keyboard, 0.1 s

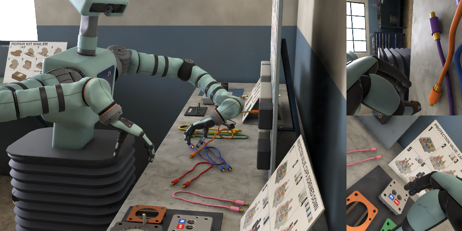R -114 455 1183, 0 100 0, 98 0 -19, 81, tips 13 -10 103, 18 89 104, 3 90 105. L 69 605 1700, -38 77 -50, 87 12 -48, 24, tips 13 -21 105, 18 -58 105, 3 -58 105. Base. Camera 659, 0 28 96, 100 2 0

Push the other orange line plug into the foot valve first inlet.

L> a2 f6 w1
